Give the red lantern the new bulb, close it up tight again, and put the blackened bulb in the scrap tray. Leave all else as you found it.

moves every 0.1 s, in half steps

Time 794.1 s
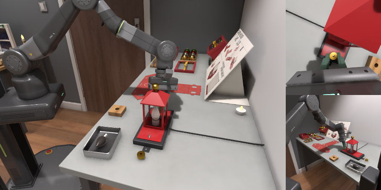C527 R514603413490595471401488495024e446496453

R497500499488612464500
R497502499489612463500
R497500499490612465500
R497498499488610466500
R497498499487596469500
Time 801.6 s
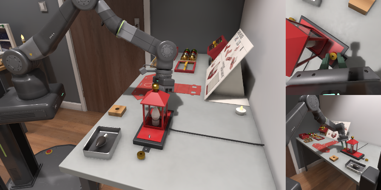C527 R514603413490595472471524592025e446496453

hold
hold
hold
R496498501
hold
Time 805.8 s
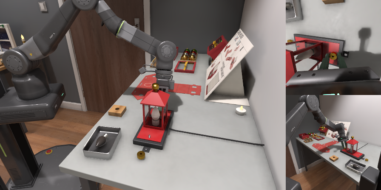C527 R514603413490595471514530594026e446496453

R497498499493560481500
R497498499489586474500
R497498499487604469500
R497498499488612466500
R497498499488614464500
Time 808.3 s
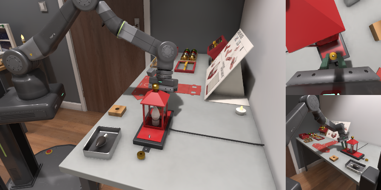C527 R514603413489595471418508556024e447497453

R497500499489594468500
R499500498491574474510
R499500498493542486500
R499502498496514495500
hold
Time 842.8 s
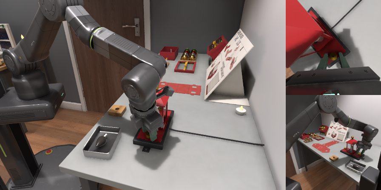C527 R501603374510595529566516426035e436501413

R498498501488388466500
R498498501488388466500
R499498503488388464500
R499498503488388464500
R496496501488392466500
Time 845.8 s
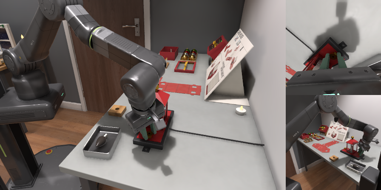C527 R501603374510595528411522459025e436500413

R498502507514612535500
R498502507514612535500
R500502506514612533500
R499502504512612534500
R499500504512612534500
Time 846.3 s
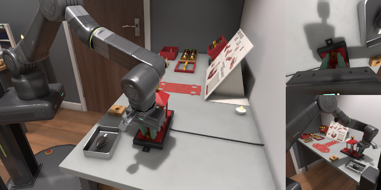C527 R501603374510595529420490559024e436501413

R499498504514612533500
R499498504514612533500
R499500504514612533500
R499500504514610533500
R498502505512594530500
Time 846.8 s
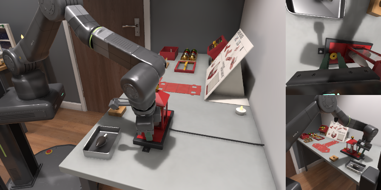C527 R501603374510595528515470594025e436501413

R498502505510574524510
R498502507506542513500
R498502507504514505500
R498502507503502501500
hold
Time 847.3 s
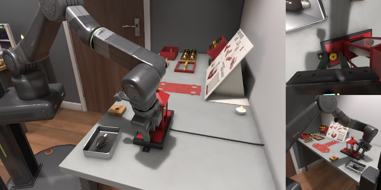C527 R501604375509595529542470586035e436501413

hold
hold
hold
hold
R498496501497476492500
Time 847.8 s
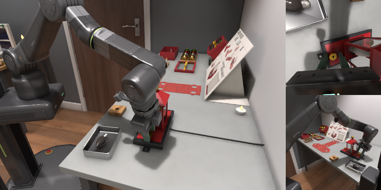C527 R501604375510595529540469587035e436501413

R497496499494450483500
R497496499492422475500
R498498501490400470500
R499498503488392466500
R499498503488390466500
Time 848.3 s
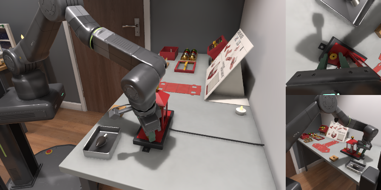C527 R501603374510595529464476590035e436501413

R498498501488388466500
R498498501488388466500
R498498501488390466500
R497498503488390466500
R497498503488388466500
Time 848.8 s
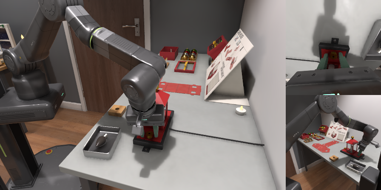C527 R501604375510595529400510502035e436501413

R498496501488388466500
R498498501488388466500
R498498501488390466500
R499498503488390466500
R499498503488388466500
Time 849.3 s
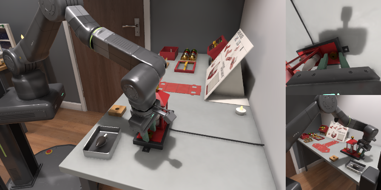C527 R501603374510595529456530416035e436501413

R498498501488388466500
R498498501488390466500
R498498501488390466500
R499498503488388466500
R499498503488388466500
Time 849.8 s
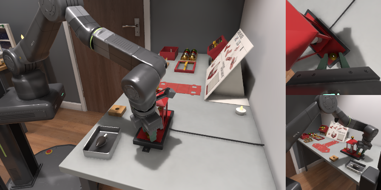C527 R501603374510595529560518422035e436501413

R498498501488390466500
R496498501488390464500
R496498501488392466500
R498496501491412474500
R499498503493436481485
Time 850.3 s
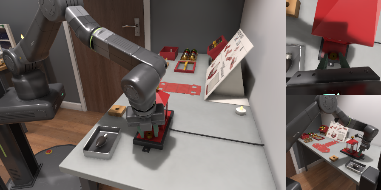C527 R501603374509595529599490501035e436501413

R499498503496466489500
hold
hold
R500496500500504500500
R500496500503526508494
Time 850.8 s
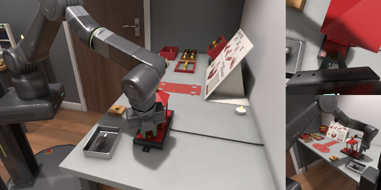C527 R501604375509595529599488508024e436501413

R500498500505556515500
R498498501508584525500
R498498501510604530500
R498498501512610534500
R498498501512610536490
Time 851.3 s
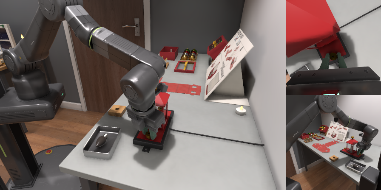C527 R501603374511595529569514429024e436501413

R498498501512612536500
R496500501512612536500
R497500503514612535500
R497500503516612535500
R497502503516612535500
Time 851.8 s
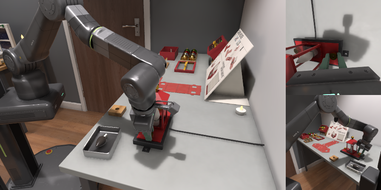C527 R502603374510595528467530410025e436500413

R495502504516612535500
R496502506514612535500
R498502505514612535500
R498502505514614533500
R499504504514614533500
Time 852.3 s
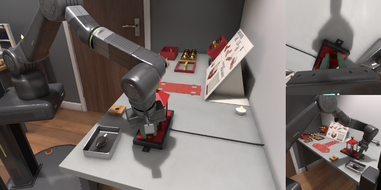C527 R501603374510595529401513491025e436501413

R499504504512614534500
R499504503511610532500
R499504504509596526500
R499502503507572521500
R499502504505540513500
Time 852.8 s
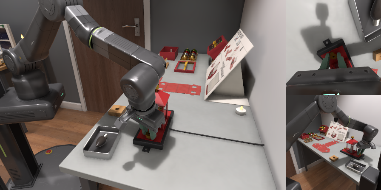C527 R501603374510595529426488566024e436501413

R499502503504516505500
hold
R499502503501502502500
hold
hold
R499502503501500502512
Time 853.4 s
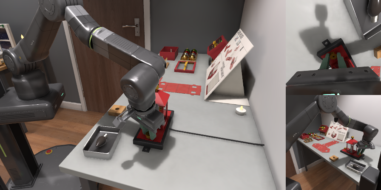C527 R501603374510595529429487569024e436501413

hold
hold
hold
hold
hold
hold
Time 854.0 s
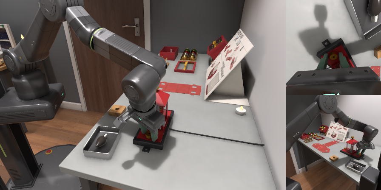C527 R501604374509595529429486569036e436501413

R499496503497478492500
R499494503497454484500
R497496503494428477500
R498498501490408472500
R498498501488400470500
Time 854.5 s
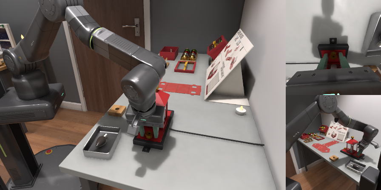C527 R501604374510595529403502525036e436501413

R498498501490402470500
R499498503492418475500
R498498501493442481480
R499498503497468491500
R496496501499490496500
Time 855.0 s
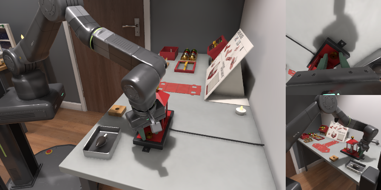C527 R501604374510595529410521461036e436501413

hold
hold
hold
R501496502500504500500
R501498502502522506500
R499498503506546513500
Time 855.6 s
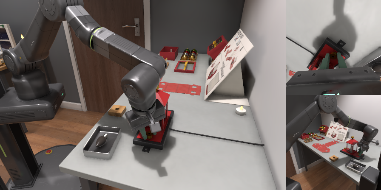C527 R501604374509595529409520463025e436501413

R499498503509574520500
R499500503511594526500
R499500503510602530500
R498502501510600530500
R498502501508584525500
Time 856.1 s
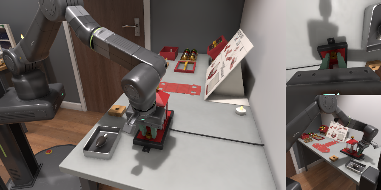C527 R501603374510595529412495546024e436501413

R499500503506560517490
R499500503504534511500
hold
hold
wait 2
R497500503501500502511
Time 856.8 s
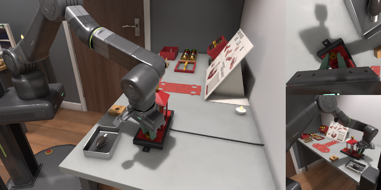C527 R501604374510595529429487569024e436501413

hold
hold
R498500501
hold
hold
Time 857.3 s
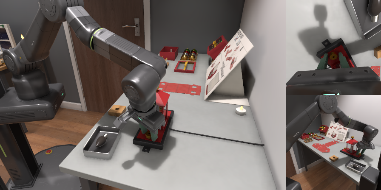C527 R501604374509595529429486569035e436501413

hold
R499496503497478492500
R499494503495454485500
R497494503492428477500
R496498501490410472500
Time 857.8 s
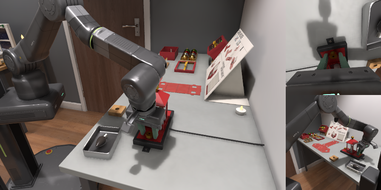C527 R501603375510595529406499535035e436501413

R498498501492420475500
R498498501494442483481
R499498503497468491500
hold
hold
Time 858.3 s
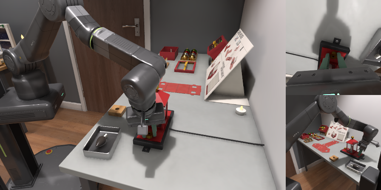C527 R501604375510595529401510498024e436501413

hold
hold
R498498501500504500500
R498498501502522506490
R498498501504546511500
R498500501509572520500
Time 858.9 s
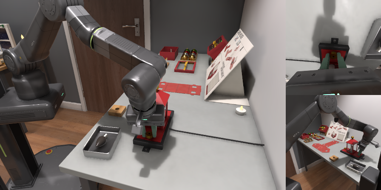C527 R501603374510595529402503521024e436501413

R499500503511592526500
R499500503508582525500
R499500503507560519500
R499500503504534511500
hold
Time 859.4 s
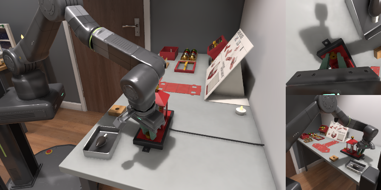C527 R501604374511595529428487568024e436501413

hold
R497500503501502502511
hold
hold
hold
hold
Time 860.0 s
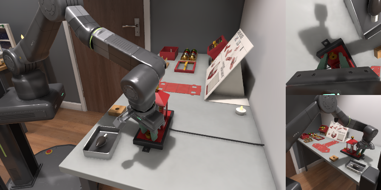C527 R501604375510595529429486569035e436501413

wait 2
R498496501
R497490499
R495474493
R492458488499496498500
R480444484495486491500
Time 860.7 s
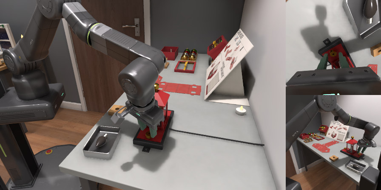C527 R500598372511595529427488567035e434499413

R464438483489474481540
R447436482481454469540
R436438486472438461540
R432440498464432457540
R433440515460428457526
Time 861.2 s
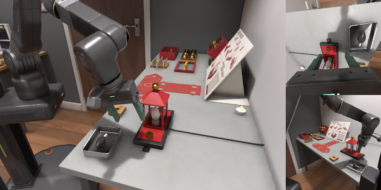C527 R485581370531594516406528521080e416478418

R437438532455428461500
R443436543451430462500
R444436547446432466500
R444438545445436470500
R450448540450446477500
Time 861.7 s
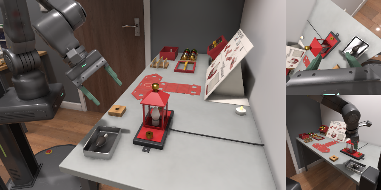C527 R470564381556583500430547447080e391459435

R462460532458458483500
R479476520475474490500
R491488510490488495500
R498496505
hold
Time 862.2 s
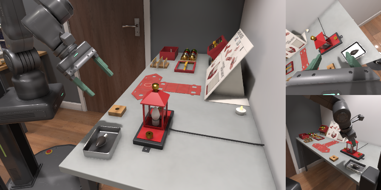C527 R466560384562579497443542429080e382455442

hold
hold
hold
hold
hold
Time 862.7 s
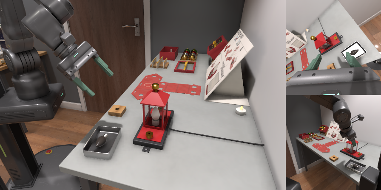C527 R466560384562579497443542429080e382455442

hold
hold
hold
hold
hold
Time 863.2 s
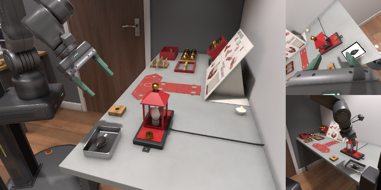C527 R466560384562579497443542429080e382455442

done
